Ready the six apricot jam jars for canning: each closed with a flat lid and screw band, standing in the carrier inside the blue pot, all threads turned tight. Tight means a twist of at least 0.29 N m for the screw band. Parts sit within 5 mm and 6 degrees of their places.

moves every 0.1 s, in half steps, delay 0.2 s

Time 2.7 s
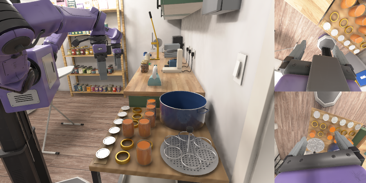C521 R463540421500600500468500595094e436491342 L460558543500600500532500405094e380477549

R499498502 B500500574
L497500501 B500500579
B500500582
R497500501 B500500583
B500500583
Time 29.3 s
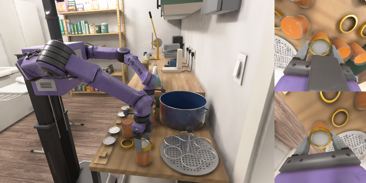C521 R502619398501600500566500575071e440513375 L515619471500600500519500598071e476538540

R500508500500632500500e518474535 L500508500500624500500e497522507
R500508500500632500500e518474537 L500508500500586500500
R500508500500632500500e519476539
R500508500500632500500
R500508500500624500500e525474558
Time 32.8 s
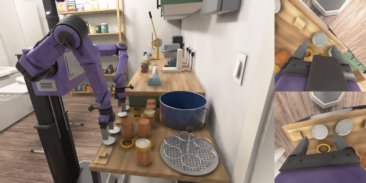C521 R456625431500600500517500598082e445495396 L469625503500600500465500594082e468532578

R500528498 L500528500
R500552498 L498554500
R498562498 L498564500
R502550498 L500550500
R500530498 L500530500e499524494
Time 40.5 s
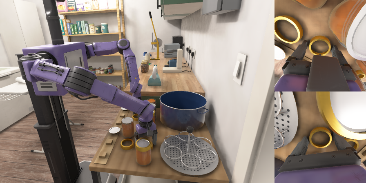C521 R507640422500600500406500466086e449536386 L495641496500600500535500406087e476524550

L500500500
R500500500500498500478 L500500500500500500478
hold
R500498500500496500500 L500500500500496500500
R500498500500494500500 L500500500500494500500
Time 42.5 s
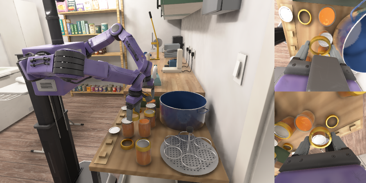C521 R487605445484599505465500406071e446520381 L516601494501598518600501491071e470499537

R475516526502470508500 L518536496506472499500e497524441
R489522515501484504500 L508534498503488497500e499518466
R497518503 L502524502500496498500
L500510500
hold
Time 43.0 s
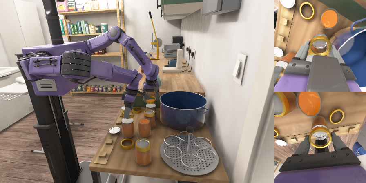C521 R483608450479598503483500401071e449522385 L519608493498598521600500509071e469503525

hold
hold
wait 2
R500516502 L500516500
R498532502 L500532502
R498540502e505526505 L500540502
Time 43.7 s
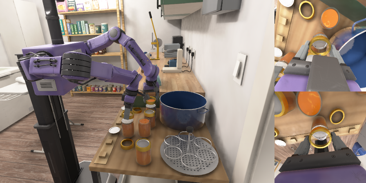C521 R483608450480598503483500401071e449523385 L519608493498598520600500509071e469503525

R500534500e502524502 L500534502
R494522501500502498500 L499522504
R488510503499502494500 L498510509496500499500
R488506501497500484500 L498506509485500499500
R494506499497500476500 L498506509475500497500e503480534
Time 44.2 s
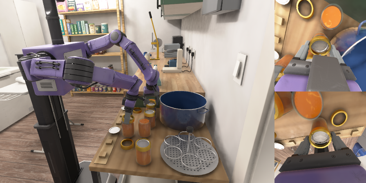C521 R482615450480598503483500402071e449527385 L519615493498598520600500509071e470507524

R496514501496500472500 L499514504471500498500e504486538
R498516502496500474500 L500516502473500498500
R498514500 L500514500483500498500
R500506500498500492500
hold
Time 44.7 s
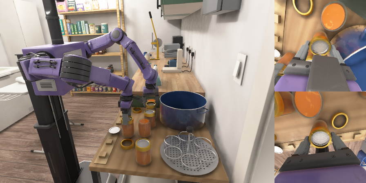C521 R481618450498600500483500402071e448525383 L519618494500600502600500509071e472505532

L500502498498500500500
hold
L500502500
R500506500500508500500 L500504500498508500500
R500506500500546498500e500496500 L500506500500546500500
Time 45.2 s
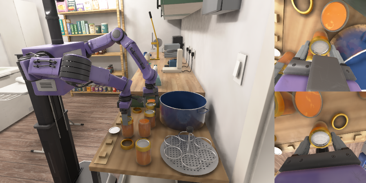C521 R481618450499600500483500402071e448524383 L519618495500600500600500509071e472505533

R500508500500590500500 L500508500500590500500
R500508500500620500500e504484509 L500508500500620500500e513526542
R500508500500630500500e505480511 L500508500500630500500
R500508500498632500500e505478511 L500508500500632502500
R500508500498632500500e508480519 L500508502500632502500
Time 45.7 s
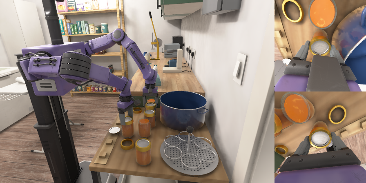C521 R481618450500600501426500433071e449521385 L519618494501600500584499446071e473508539

R500508500498632500500e506474517 L500508502500632502500
R500508500498630500500e506474519 L498508502500632502500
R500508500498632500500e507474523 L498508502500632502500
R500508500498632500500e508472525 L498508502500632502500
R500508500498632500500e508474529 L500508502500632502500
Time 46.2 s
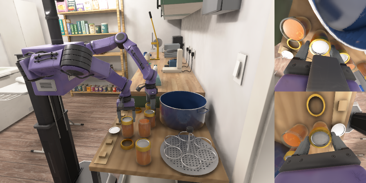C521 R481618450500600501402500520071e450515389 L519618494501600500506500400071e475515548

R500508500498632502500e506470529 L500508502500632502500
R500508500498632502500e504468530 L500508502500632500500
R500508500498632502500e506468536 L500508502500632500500
R500508500500632502500e504466538 L501508504502632500500
R500508500500632502500e505468540 L501508504502632500500
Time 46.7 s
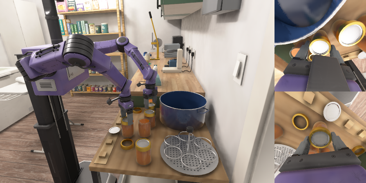C521 R481618450501600500478500598071e451508395 L519618494500600499411500454071e476523554

R500508500500632502500e504470544 L503508503502630500500
R500508500500632502500e502470545 L503508503502630500500
R500508500500632502500e501470549 L503508503502632500500
R500508500500624502500e500472549 L503508503500632500500
R500508500500586502500e500480537 L503508503500632500500
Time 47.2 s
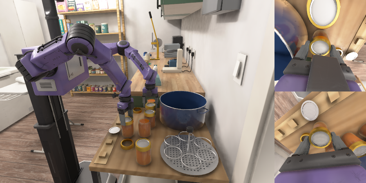C521 R481618450501600500566500575071e451500405 L518619494500600500410500544071e476529557

Re502494518 L503508503500632500500
L502508502500632498500
L504508501500632498500
L504508501500630500500e496524509
L504508501500630500500e497526505
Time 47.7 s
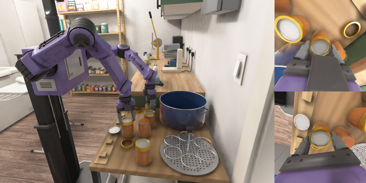C521 R481619450500600500593500536071e451497409 L518619494500600500493500600071e475533559

L504508501500632500500e495526507
L502508500500624500500e494522510
L502508500500586500500
L502508500500542500500
hold
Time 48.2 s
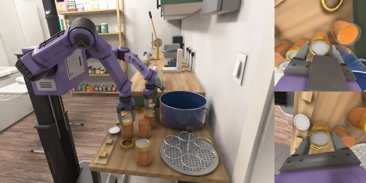C521 R481619450500600500593500536071e451497409 L519619495500600500581500559071e474538560

hold
hold
R500506500500502500511 L500506500500500500511
R500504500
L502502500
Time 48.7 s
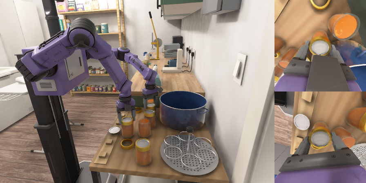C521 R481619450500600500593500536071e451497410 L519619495500600500586500551074e474539560

R500494500 L502492500
R496478501500496500500 L500462500
R492462502500490500500 L497430503500496500500
R479454505500468500500 L482404512500480500500
R463458508500446500500e481478469 L461406527500456500500e487442552
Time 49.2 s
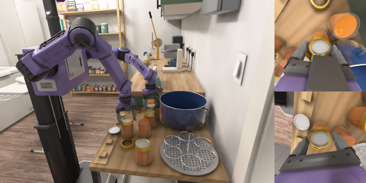C521 R481616450500600500593500538082e450495409 L519614495500600500586500551082e474535562

R447472512500428502500e485490469 L434450545500424500500e477454571
R443486512500422500500e490496474 L411502560500396500500e469474581
R444498514500420500500e496504480 L399540571500382502500e462486580
R446504514500422500500e501508485 L395550574498376502500e458492579
R448514514500428502500e506514490 L395552572498376502500e455496575
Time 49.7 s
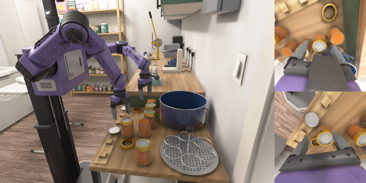C521 R471610452501600500565500576082e446492403 L506604503501600500550499587082e469526577

R453524510500436500500e510518500 L397550570500378502500e452502570
R467538507500454500500e517526513 L402546566500386502500e453508564
R479552505500472500500e522534518 L411544560500396502500e453512557
R490554502500486500500e525536519 L423542552500412502500e457514546
R496550501 L440540542500428502500e466516534
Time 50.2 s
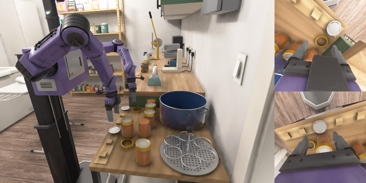C521 R461615455500600500521500598082e449496403 L483615519501600500458501591082e458526593

R500538498500500500500 L459538527500452502500e482516518
R500528498 L477538515500474502500e495514505
R500516500 L491526504e504510499
Le499506496
L500502500
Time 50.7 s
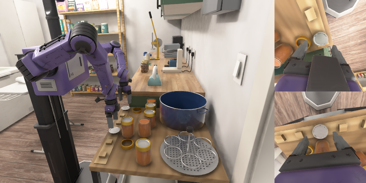C521 R460625455500600500517500598082e452502406 L473624527500600500423500564082e453530598

hold
R500500498
hold
hold
hold
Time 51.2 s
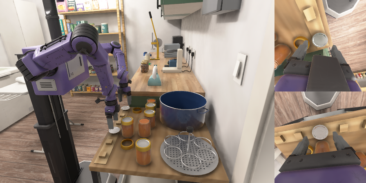C521 R460625455500600500517500598082e453502406 L473625527500600500423500564082e453530598

hold
R500526500 L500528500
R502552500 L502554498
R502564500 L502564498
R504552499 L502550500
R500530500500500500500 L500530500
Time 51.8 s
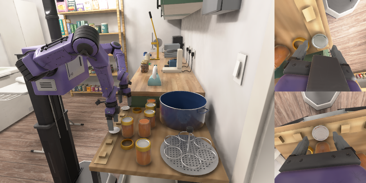C521 R460631455500600500518500598082e455507409 L473631527500600500423500564082e456533595

hold
hold
R500500498
hold
hold
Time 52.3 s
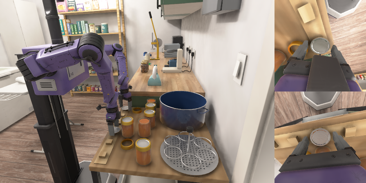C521 R460636455500600500517500598082e456510411 L473636527500600500423500564082e457534594

hold
R500498500500500500476 L498498500500500500476
Re499504494
R500500500 L500500500
hold
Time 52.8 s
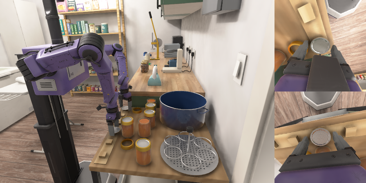C521 R461636455500600500517500598066e456510410 L473636527500600500423500564066e457534594

R500482500 L502482500500498500500
R500448500 L506450499500494500500
R502408502e471432470 L527420494500474498500e490468512
R502376502500498500500e455416455 L563410488502440500500e502462500
R526376496500486500500e452434441 L594414481502410500500e520462479
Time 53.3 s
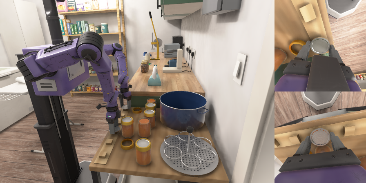C521 R461631455500600500517500598066e454504408 L474631526500600500422500562066e455531596

R571400489500464502500e466474438 L615424475500392502500e533460462
R615438483498444502500e488520443 L623434473500388500500e541462454
R641466479498432502500e508550459 L627440474500386500500e541466444
R643484479500430500500e518562478 L622448477500392500500e539470442
R633488479500434500500e521560491 L612454480500400498500e536474441
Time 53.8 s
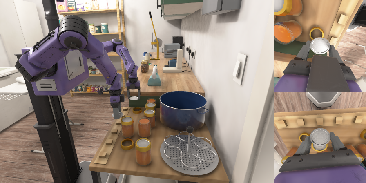C521 R478608452500600500487500599066e448500395 L499612521500600500401500483066e462522588

R615494483500442498500e521554502 L596470481500414498500e532484442
R597498485500450498500 L578488483500428498500e529496447
R572510490500464498500 L555510488500450498500
R542522495500478498500 L532528495500472498500
R518526498 L510530500
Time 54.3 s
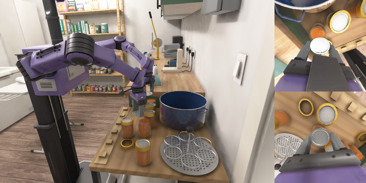C521 R502606449499600500448500585066e452512395 L519606517499600500430500428066e469519575

L500518502
hold
hold
hold
hold
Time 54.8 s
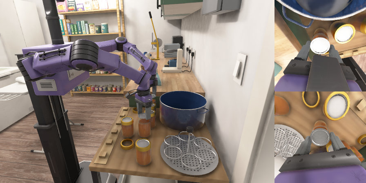C521 R506610448500600500443500582066e453515397 L522610517500600500436500423066e470521574

hold
hold
R500518502 L500520500
R502536502 L500538500
R502542502 L500544500
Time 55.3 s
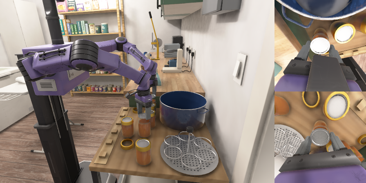C521 R506610448500600500443500582066e454515397 L522611517500600500436500423066e470521573

R502532500 L502530500
R500516500502500500500 L500516500
hold
hold
hold
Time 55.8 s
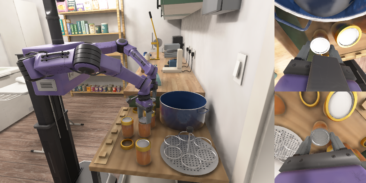C521 R506617449500600500443500582066e455519398 L522617517500600500436500423066e471524572

hold
R500500500500498500521 L500500500500498500521
R500500500500496500500 L500500500500496500500
R500500500500494500500 L500500500500494500500
R498496498500492500500 L500494500
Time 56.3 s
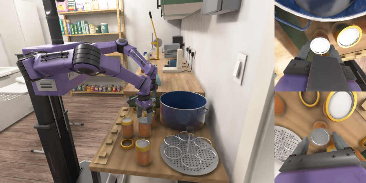C521 R506617449500600500442499581087e455519398 L522617517500600500437500423087e471524572

R490476492500486500500e492490481 L500474500500500500500e495492507
R480458482500474498500e482478463 L496450501e491484516
R459460464500444498500e469478441 L474436504500490500500e486466528
R437476448500416500500e459488425 L446440508500474500500e476456538
R427492436500396502500e451502415 L415474514500454502500e469464548
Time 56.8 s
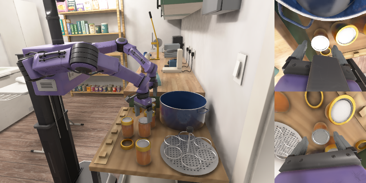C521 R501611444501600500423500564087e452516392 L520609517500600500441500420087e470521575

R424498435500392502500e447510417 L400512518500440502500
R427502438500392500500e441516419 L398544518500432502500
R432512441498396500500e441518427 L412558517500434502500
R445538453498416500500e458528450 L435566512500440502500
R459566464498440502500e477540470 L460572507500450500500
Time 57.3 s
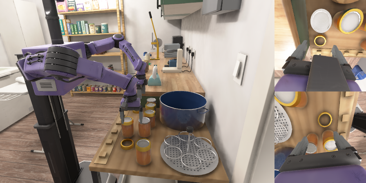C521 R486611431501600501400501492087e439518373 L501612521500600500479500402087e464516584

R477580480500468502500 L480570502500462500500
R492576493 L492562502500474500500
R500562498 L496546501500486500500
R500546500 L498534500498494500500
R500524500 L498518500
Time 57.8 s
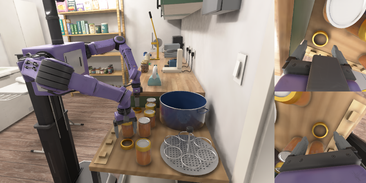C521 R481626427499600500406500465087e438526370 L495627522500600500508500400087e466521581

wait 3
R500500500
hold
hold
R500526500 L502528500
R500552500e511532512 L502554500e508512490
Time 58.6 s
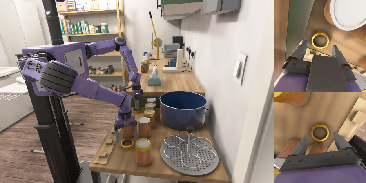C521 R481629427500600500406500465087e439528371 L495629522500600500509500400087e466522581

R500562500e513538513 L502564500e516538480
R502550500e508532510 L502550500502500500500e512534487
R500528500500500498500 L500528498e506520490
R498512500
hold
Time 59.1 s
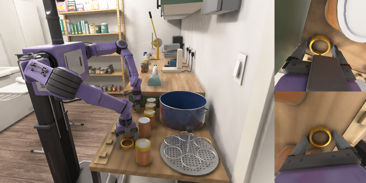C521 R481640427500600500406500465087e441534374 L495640522500600500509500400087e469528577

L500500500
hold
R502500500500500500478 L500500500500498500478
R500500500500498500500
R500500500500496500500 L500500500500496500500
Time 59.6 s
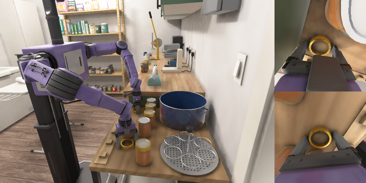C521 R481640427500600500406500465072e441534374 L495641521500600500509500400072e469528577

R500500500500494500500 L500500500500494500500
R500494500 L500496500
R500462500500500500500 L500478500500500500500
R500424500500506500500 L500454500500506500500
R500384500e476440475 L500426500500502500500e483460526
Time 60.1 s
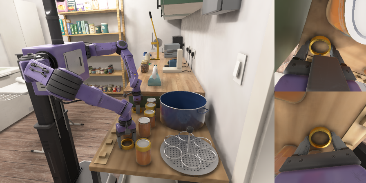C521 R481637427500600500407500463071e440533373 L495638521500600500511500401072e469527577

R501364504500498502500e470436474 L502408500500494498500e478452531
R516372517503470503500e483448489 L508398498501476494500e477444526
R534398534506440507500e506468511 L520396496504458489500e481440514
R553438548508410508500e532496534 L543406493505444487500e494440489
R565464555510392510500e550516550 L567422487507436486500e505446468
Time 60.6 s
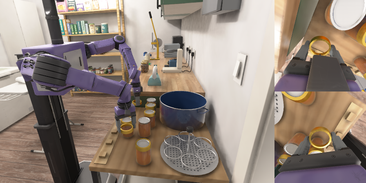C521 R484612429499600502413500450071e437521370 L496619521504600501523500403072e464516583

R568482559511384512500e559528565 L580442482507438486500e517460447
R568484559509384514500e560532577 L582458482508446488500e522474442
R561486554507392513500e557530584 L574470484508454488500e522482442
R556486549503402512500e549526585 L566478485506460490500e521490444
R546492541500416510500 L553492488507466492500e518498451
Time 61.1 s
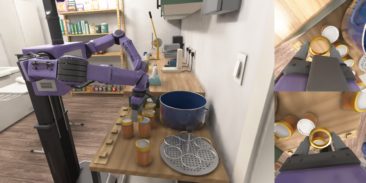C521 R499606442486599502484499401071e449526385 L513606518511599510564501423072e468507572

R538500533500430508500 L541504491505474495500
R527514519499452504500 L525514494503484495500
R517524511500474502500 L512520497502494498500
R507520503500490500500 L502514500
hold
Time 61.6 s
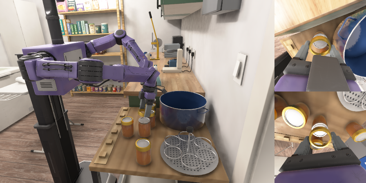C521 R507607449480598493533500406071e456531400 L522607516513598516577500436072e471508564

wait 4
R500500500
hold
hold
R498514500 L500518500
R498530498 L500534500
